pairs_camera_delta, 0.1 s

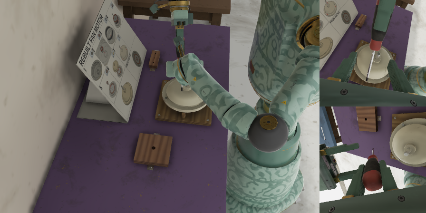R 68 -200 1280, 3 98 18, -5 -18 98, 26. L 73 -128 1254, -3 -12 99, 100 -3 2, 60. Base. Camera 1090, 0 -68 -73

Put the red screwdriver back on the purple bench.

R: position x=+0 y=+0 z=+0 rotation rx=+0.2 ry=+0.1 rz=+0.1 grip=-26 | L: position x=-1 y=-21 z=+20 rotation rx=+0.1 ry=-0.2 rz=+0.0 | base forward=+0 left=+0 turn_left=+0.0
